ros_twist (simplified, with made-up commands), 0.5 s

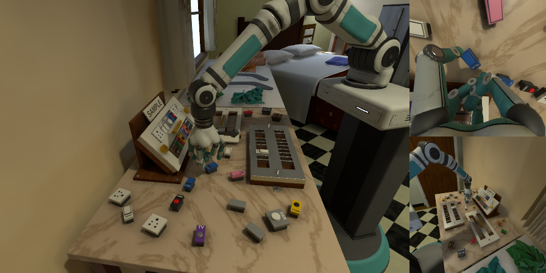R 693 92 836, 0 0 -100, 93 37 0, 44, tips 0 -55 147, -20 7 91, 6 12 146, -12 16 149, 14 4 117. Base. Camera 779 684 1294, -13 -85 -51, -98 17 -5

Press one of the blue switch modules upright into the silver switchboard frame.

twist: {linear: {x: 0.002, y: -0.002, z: 0.000}, angular: {x: 0.00, y: 0.00, z: -0.01}}
gripper: {position: 0.044}
thumb: {thumb_x: 0.000, thumb_y: -0.007, thumb_z: 0.000}
index: {index_x: 0.000, index_y: 0.000, index_z: 0.000}
middle: {middle_x: 0.005, middle_y: -0.002, middle_z: 0.001}
ring: {ring_x: 0.005, ring_y: -0.006, ring_z: -0.002}
little: {little_x: 0.000, little_y: 0.000, little_z: 0.000}
cmd_vel: {linear: {x: 0.000, y: 0.000}, angular: {z: 0.000}}
